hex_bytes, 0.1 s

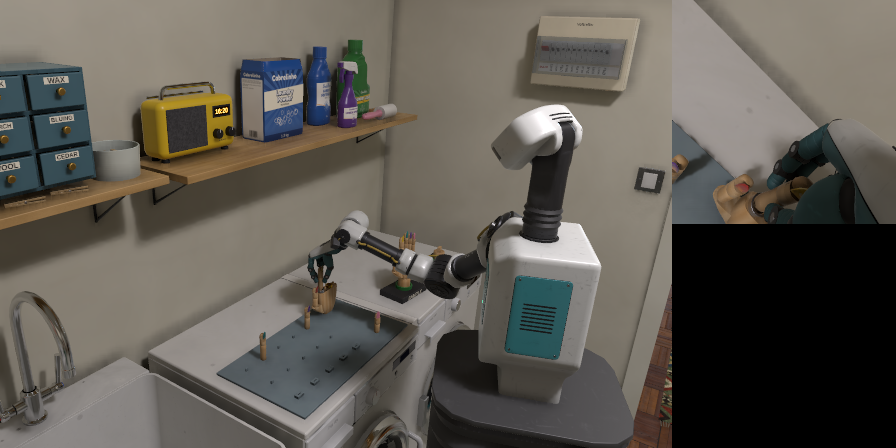R -25 770 1555, 2 100 1, -91 1 40, 9, tips 15 34 124, 23 58 125, 6 58 125, -10 42 56, -22 42 51. Base. Camera 1761, 1 35 94, 100 -3 0

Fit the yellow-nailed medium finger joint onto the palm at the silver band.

8027FD825800800800FFF800800800800800800800800800800800800800800800800800800
